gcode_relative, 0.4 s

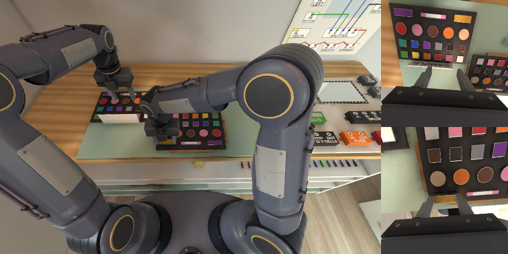R 352 91 46, 0 0 -100, 1 -100 0, 55. L 490 249 146, 0 0 -100, 0 -100 0, 60. Base. Head -1 56. Camera 43 0 610, 55 -1 -83, -1 -100 0

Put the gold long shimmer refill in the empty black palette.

T1 G91 G1 X0.5 Y-2.1 Z0.2 A0.0 B0.0 C0.0 S49.0
T2 G91 G1 X0.2 Y-1.7 Z0.4
